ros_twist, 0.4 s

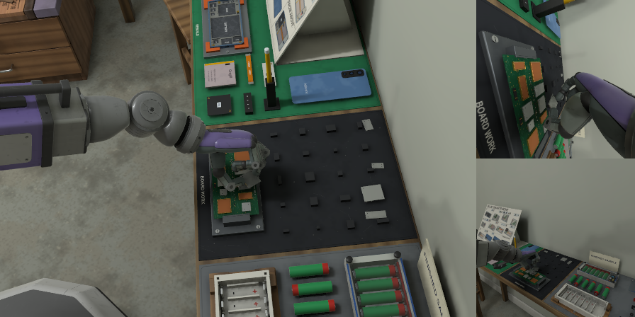R 667 -38 43, 18 -59 -79, 98 21 7, 3, tips 18 30 105, 18 63 105, 7 34 76, -8 29 68, -17 30 61. Base. Camera 553 -608 908, 10 58 -81, 95 -30 -10

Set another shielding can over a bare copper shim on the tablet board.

twist: {linear: {x: -0.121, y: -0.049, z: -0.007}, angular: {x: 0.01, y: -0.01, z: -0.68}}
gripper: {position: 0.000}
thumb: {thumb_x: 0.000, thumb_y: 0.000, thumb_z: 0.000}
index: {index_x: 0.000, index_y: 0.000, index_z: 0.000}
middle: {middle_x: 0.000, middle_y: 0.000, middle_z: 0.000}
ring: {ring_x: 0.000, ring_y: 0.000, ring_z: 0.000}
little: {little_x: 0.000, little_y: 0.000, little_z: 0.000}
cmd_vel: {linear: {x: 0.000, y: 0.000}, angular: {z: 0.000}}
